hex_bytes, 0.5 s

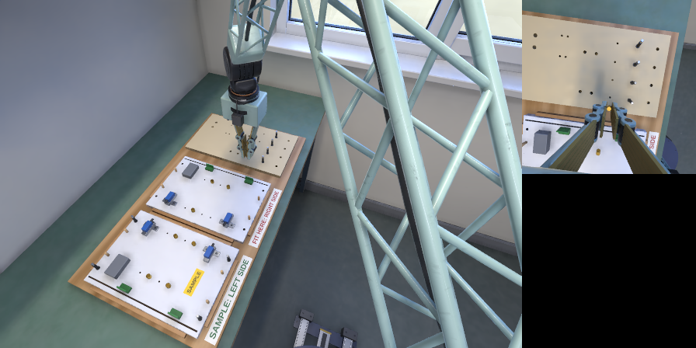R -51 664 646, -1 100 1, 93 1 -38, 10. Camera 750, 0 78 63, 100 0 0

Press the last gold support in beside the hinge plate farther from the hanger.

2217B77738008007FFFFF
